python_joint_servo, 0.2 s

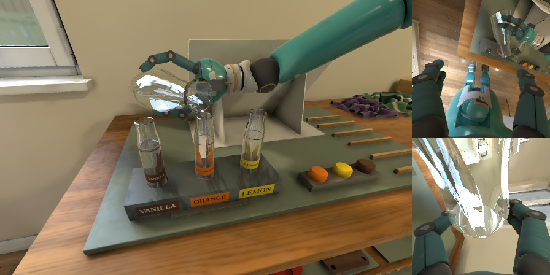R joints 76 64 -95 87 -144 -42 -133, 538 -100 191, 30 95 -8, 12 4 99, 70, tips 0 -47 145, 12 39 146, -12 41 147. L joints 121 32 -67 71 -69 107 -19, 440 -22 428, 1 0 -100, 0 -100 0, 126, tips 0 75 145, 12 -74 147, -12 -74 147. Torso joints 481. Base. Head -27 31. Camera 189 -41 279, 76 -39 -52, -45 -89 0
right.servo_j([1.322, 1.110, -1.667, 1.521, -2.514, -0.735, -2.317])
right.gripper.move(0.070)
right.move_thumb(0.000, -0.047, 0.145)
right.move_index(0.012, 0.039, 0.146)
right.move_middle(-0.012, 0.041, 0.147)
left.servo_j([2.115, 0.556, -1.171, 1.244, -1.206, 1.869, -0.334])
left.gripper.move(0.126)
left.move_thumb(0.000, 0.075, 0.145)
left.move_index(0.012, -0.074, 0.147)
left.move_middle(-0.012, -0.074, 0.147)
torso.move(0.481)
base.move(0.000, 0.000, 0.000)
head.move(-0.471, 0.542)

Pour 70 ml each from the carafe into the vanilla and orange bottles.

right.servo_j([1.323, 1.113, -1.667, 1.526, -2.514, -0.731, -2.317])
right.gripper.move(0.055)
right.move_thumb(0.000, -0.015, 0.139)
right.move_index(0.012, 0.016, 0.142)
right.move_middle(-0.012, 0.016, 0.142)
left.servo_j([2.114, 0.556, -1.172, 1.245, -1.205, 1.869, -0.333])
